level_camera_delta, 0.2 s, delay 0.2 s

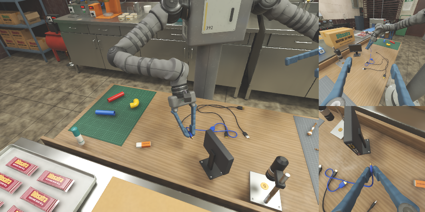R 88 536 464, 18 86 -48, -94 0 -35, 6. L 521 340 603, -93 33 -18, -13 16 98, 124. Camera 608, -4 64 77, 100 6 0

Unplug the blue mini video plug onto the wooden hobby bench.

R490553501515500505494 L500500500
